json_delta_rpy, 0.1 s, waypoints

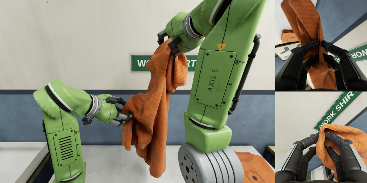R 579 -101 820, 93 16 -32, -15 -65 -75, 0, tips 19 -4 147, 18 11 147, -18 5 146, -18 -5 147. L 533 43 571, 60 -55 -58, 80 39 45, 0, tips 18 5 148, 18 -10 148, -18 -5 148, -18 6 147. Base. Head 0 26. Camera 126 0 862, 90 0 -44, 0 -100 0

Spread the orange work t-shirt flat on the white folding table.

{"right": {"position": {"x": -0.6, "y": -9.9, "z": -5.8}, "rotation": {"roll": 3.8, "pitch": 1.6, "yaw": -1.6}, "thumb": {"thumb_x": -0.2, "thumb_y": 32.7, "thumb_z": -23.2}, "index": {"index_x": 0.0, "index_y": -46.5, "index_z": -34.5}, "middle": {"middle_x": 0.0, "middle_y": -42.8, "middle_z": -34.9}, "ring": {"ring_x": 0.0, "ring_y": 45.0, "ring_z": -37.1}}, "left": {"position": {"x": 5.5, "y": 17.3, "z": 19.7}, "rotation": {"roll": 2.6, "pitch": -4.7, "yaw": 0.6}, "thumb": {"thumb_x": -0.2, "thumb_y": -36.3, "thumb_z": -25.7}, "index": {"index_x": 0.0, "index_y": 49.0, "index_z": -38.9}, "middle": {"middle_x": 0.0, "middle_y": 46.0, "middle_z": -38.4}, "ring": {"ring_x": 0.0, "ring_y": -44.6, "ring_z": -37.0}}, "base": {"forward": -0.2, "left": 0.1, "turn_left": 0.0}}
